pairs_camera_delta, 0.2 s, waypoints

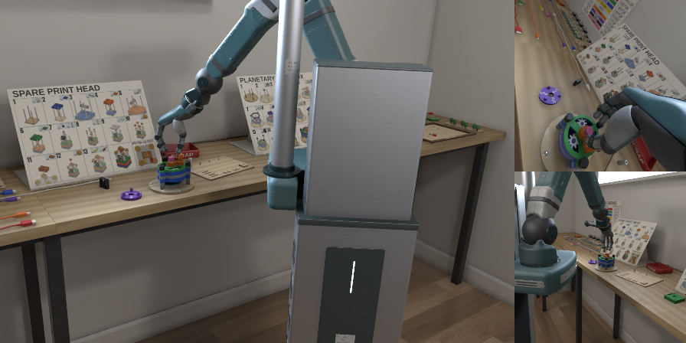R -251 -67 1494, -4 94 33, -92 -16 36, 31, tips 15 24 124, 24 70 125, 6 70 125. Base. Camera 558, 4 -94 -33

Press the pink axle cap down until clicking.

position x=+0 y=+0 z=+0 grip=+1 thumb thumb_x=+16 thumb_y=+8 thumb_z=-1 index index_x=+1 index_y=+12 index_z=+1 middle middle_x=+0 middle_y=+6 middle_z=+2 | base forward=+0 left=+0 turn_left=+0.0
